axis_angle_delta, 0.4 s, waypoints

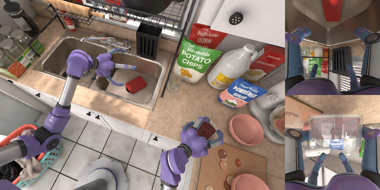R 642 -492 1039, 82 -47 -33, 56 50 67, 102, tips 0 -75 179, 89 2 179, 0 47 176, -48 0 176. L 788 73 1026, 61 -42 -67, 1 85 -52, 179, tips 0 99 179, 99 0 179, 0 -100 179, -100 0 179. Camera 372 -249 1714, 40 17 -90, 43 -90 2

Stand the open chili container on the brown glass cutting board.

right position: -4.5 -9.8 -0.9; rotation: -0.01 0.00 -1.00 28.8; gripper: 8.7; thumb: 0.1 0.9 0.0; index: -1.6 -0.4 0.1; middle: 0.0 0.0 0.0; ring: 0.1 0.0 0.0
left position: -0.1 0.0 0.2; rotation: -0.69 -0.25 -0.68 0.1; gripper: 18.0; index: 0.0 0.0 0.0; middle: 0.0 0.0 0.0; ring: 0.0 0.0 0.0
